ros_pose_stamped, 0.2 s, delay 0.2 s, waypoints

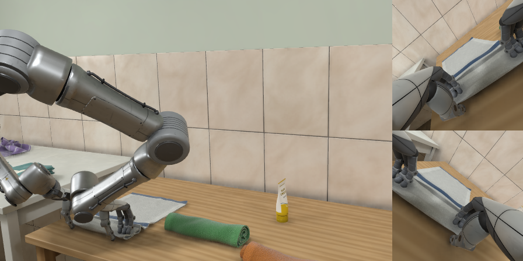R 485 -105 19, 10 -1 -100, 99 -2 10, 26, tips 15 29 134, 25 71 136, 6 72 135, -11 72 132. L 492 83 19, 9 0 -100, -100 2 -9, 26, tips 15 -30 134, 25 -72 135, 6 -72 135, -11 -72 132. Base. Camera -472 -1025 592, 83 52 -19, 53 -85 -5
right_pose: {position: {x: 0.4849, y: -0.1054, z: 0.0193}, orientation: {x: 0.714, y: 0.699, z: 0.033, w: 0.036}}
right_gripper: {position: 0.0258}
right_thumb: {thumb_x: 0.0151, thumb_y: 0.0295, thumb_z: 0.1343}
right_index: {index_x: 0.0246, index_y: 0.0711, index_z: 0.1357}
right_middle: {middle_x: 0.0063, middle_y: 0.0718, middle_z: 0.1348}
right_ring: {ring_x: -0.0113, ring_y: 0.0724, ring_z: 0.1316}
left_pose: {position: {x: 0.4919, y: 0.0830, z: 0.0189}, orientation: {x: -0.698, y: 0.714, z: -0.033, w: 0.033}}
left_gripper: {position: 0.0261}
left_thumb: {thumb_x: 0.0151, thumb_y: -0.0295, thumb_z: 0.1341}
left_index: {index_x: 0.0252, index_y: -0.0717, index_z: 0.1352}
left_middle: {middle_x: 0.0065, middle_y: -0.0720, middle_z: 0.1348}
left_ring: {ring_x: -0.0115, ring_y: -0.0722, ring_z: 0.1316}
base: {forward: 0.0000, left: 0.0000, turn_left: 0.000}

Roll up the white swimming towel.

right_pose: {position: {x: 0.4862, y: -0.1054, z: 0.0172}, orientation: {x: 0.714, y: 0.698, z: 0.041, w: 0.041}}
right_gripper: {position: 0.0177}
right_thumb: {thumb_x: 0.0161, thumb_y: 0.0345, thumb_z: 0.1344}
right_index: {index_x: 0.0246, index_y: 0.0663, index_z: 0.1355}
right_middle: {middle_x: 0.0063, middle_y: 0.0666, middle_z: 0.1354}
right_ring: {ring_x: -0.0113, ring_y: 0.0664, ring_z: 0.1316}
left_pose: {position: {x: 0.4928, y: 0.0836, z: 0.0174}, orientation: {x: -0.698, y: 0.714, z: -0.041, w: 0.038}}
left_gripper: {position: 0.0190}
left_thumb: {thumb_x: 0.0161, thumb_y: -0.0345, thumb_z: 0.1341}
left_index: {index_x: 0.0245, index_y: -0.0677, index_z: 0.1352}
left_middle: {middle_x: 0.0064, middle_y: -0.0667, middle_z: 0.1354}
left_ring: {ring_x: -0.0115, ring_y: -0.0662, ring_z: 0.1316}
base: {forward: 0.0000, left: 0.0003, turn_left: 0.000}
